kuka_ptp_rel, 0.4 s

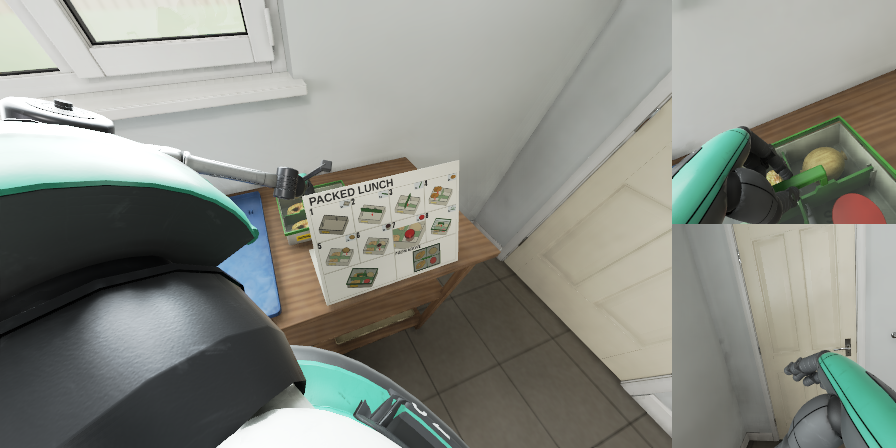R joints -12 124 37 137 52 -59 143, 472 -161 1376, 67 44 -60, 69 -65 30, 96, tips 15 -12 123, 21 106 124, 4 106 125, -13 107 122, -28 104 102. L joints 56 88 -89 112 -160 50 -53, 438 461 961, 34 -14 -93, -52 -85 -7, 0, tips 18 -38 124, 18 -61 126, 7 -45 63, -10 -43 56, -22 -41 51. Torso joints 399. Base. Head 40 48. Camera 66 51 1455, 50 43 -75, 64 -77 -1

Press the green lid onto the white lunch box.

R: PTP_REL {A1 -0.13, A2 0.19, A3 0.08, A4 -0.10, A5 0.01, A6 0.03, A7 0.10}
L: PTP_REL {A1 -0.52, A2 -0.68, A3 -0.28, A4 -0.88, A5 -0.81, A6 -0.44, A7 0.79}
